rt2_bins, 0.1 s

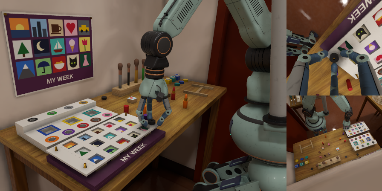R 236 379 54, 0 0 -100, 97 23 1, 38, tips 0 -27 147, 24 14 147, -24 14 147. Base. Camera -97 951 370, 51 -79 -33, -83 -55 4

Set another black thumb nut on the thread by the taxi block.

0 128 128 130 128 128 128 186 128 128 128 128 128 128 128 128 128 128 128 128
